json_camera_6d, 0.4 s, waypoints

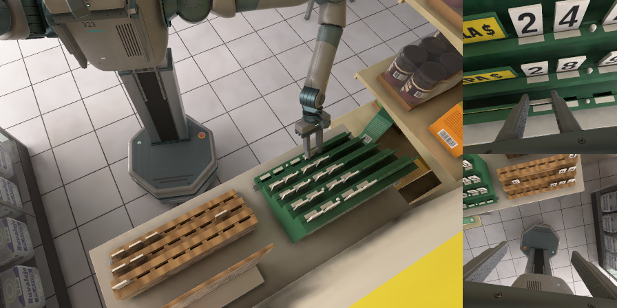R -260 -215 659, -1 43 90, -99 12 -7, 128. L 329 -8 1189, 19 73 65, -88 43 -22, 43. Base. Camera 1150, 1 -43 -90
{"right": {"position": [-0.260, -0.215, 0.659], "rotation": [0.143, 0.896, -0.421, -0.990, 0.123, -0.074], "gripper": 0.128}, "left": {"position": [0.329, -0.008, 1.189], "rotation": [0.440, 0.529, -0.726, -0.877, 0.426, -0.221], "gripper": 0.043}, "base": [0.000, 0.000, 0.000]}

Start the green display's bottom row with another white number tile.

{"right": {"position": [-0.259, -0.215, 0.660], "rotation": [0.143, 0.895, -0.422, -0.990, 0.123, -0.073], "gripper": 0.128}, "left": {"position": [0.329, 0.000, 1.203], "rotation": [0.435, 0.530, -0.728, -0.879, 0.427, -0.215], "gripper": 0.033}, "base": [0.000, -0.001, 0.001]}
